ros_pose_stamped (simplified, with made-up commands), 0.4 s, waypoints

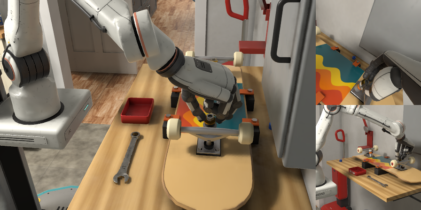R 641 -198 142, 5 24 -97, 97 20 10, 17, tips 23 48 176, 34 85 177, 9 88 178, -14 61 80, -32 59 72. Base. Camera 647 -903 573, -16 85 -50, 99 16 -4
pose: {position: {x: 0.6411, y: -0.1978, z: 0.1419}, orientation: {x: -0.622, y: -0.773, z: -0.110, w: 0.058}}
gripper: {position: 0.0174}
thumb: {thumb_x: 0.0229, thumb_y: 0.0475, thumb_z: 0.1760}
index: {index_x: 0.0339, index_y: 0.0847, index_z: 0.1774}
middle: {middle_x: 0.0088, middle_y: 0.0878, middle_z: 0.1780}
ring: {ring_x: -0.0137, ring_y: 0.0610, ring_z: 0.0798}
little: {little_x: -0.0323, little_y: 0.0592, little_z: 0.0724}
base: {forward: 0.0000, left: 0.0000, turn_left: 0.000}

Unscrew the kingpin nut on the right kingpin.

pose: {position: {x: 0.6404, y: -0.1974, z: 0.1417}, orientation: {x: -0.780, y: -0.617, z: -0.084, w: 0.063}}
gripper: {position: 0.0194}
thumb: {thumb_x: 0.0218, thumb_y: 0.0465, thumb_z: 0.1761}
index: {index_x: 0.0339, index_y: 0.0862, index_z: 0.1779}
middle: {middle_x: 0.0088, middle_y: 0.0878, middle_z: 0.1779}
ring: {ring_x: -0.0137, ring_y: 0.0562, ring_z: 0.0893}
little: {little_x: -0.0296, little_y: 0.0547, little_z: 0.0810}
base: {forward: -0.0001, left: 0.0000, turn_left: 0.000}
